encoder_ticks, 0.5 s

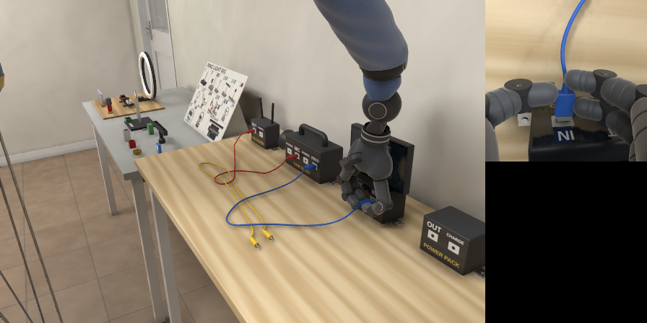R joints 68 84 -103 83 -49 9 35, 545 -807 45, 10 13 -99, 55 82 17, 10, tips 0 -20 159, 15 7 161, -15 18 161. Torso joints 889. Base. Camera -352 -1015 558, 79 46 -40, 48 -87 -5
2818,2999,876,2991,1494,2149,2443,10,0,-20,159,15,7,161,-15,18,161,889,0,0,2048

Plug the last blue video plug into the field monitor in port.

2818,2995,878,2983,1492,2152,2441,0,0,-12,155,15,1,157,-15,11,158,889,0,0,2048
